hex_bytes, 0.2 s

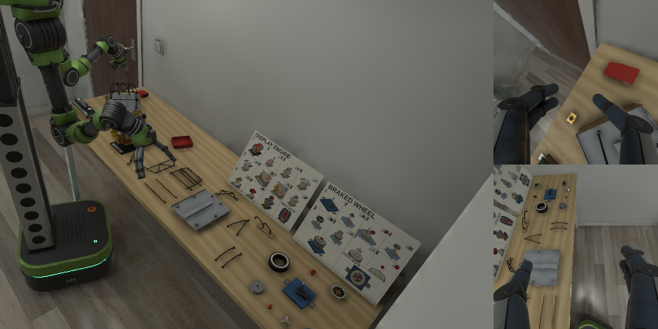R -196 812 1002, 50 77 -40, -62 0 -78, 126, tips 0 -75 146, 12 74 147, -12 74 147. L -643 971 2094, -13 84 53, 91 32 -27, 50, tips 0 34 146, 12 -33 147, -12 -33 147. Base. Camera 1153, 10 60 80, 99 -16 0

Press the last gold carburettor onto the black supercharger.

7FF7FD7FC80080080000080080080080080080080080080066276D8B77CD62353F996800800800800800800800800800800800800
